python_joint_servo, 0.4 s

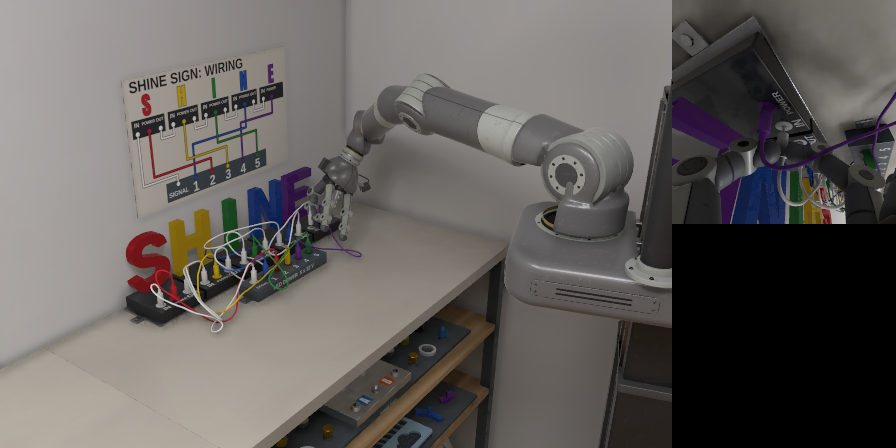R joints 28 81 -40 46 55 88 129, 722 -400 61, 44 37 -82, -68 73 -2, 4, tips 0 -16 159, 30 126 155, 0 11 162, -30 126 156. Torso joints 876. Base. Camera 57 1248 804, 31 -86 -40, -94 -34 -1
arm.servo_j([0.491, 1.408, -0.692, 0.810, 0.952, 1.543, 2.245])
arm.gripper.move(0.004)
arm.move_thumb(0.000, -0.016, 0.159)
arm.move_index(0.030, 0.126, 0.155)
arm.move_middle(0.000, 0.011, 0.162)
arm.move_ring(-0.030, 0.126, 0.156)
torso.move(0.876)
base.move(0.000, 0.000, 0.000)

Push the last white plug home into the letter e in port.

arm.servo_j([0.499, 1.430, -0.687, 0.789, 0.959, 1.532, 2.250])
arm.gripper.move(0.000)
arm.move_thumb(0.000, 0.009, 0.140)
arm.move_index(0.030, 0.126, 0.156)
arm.move_middle(0.000, -0.027, 0.129)
arm.move_ring(-0.030, 0.127, 0.156)
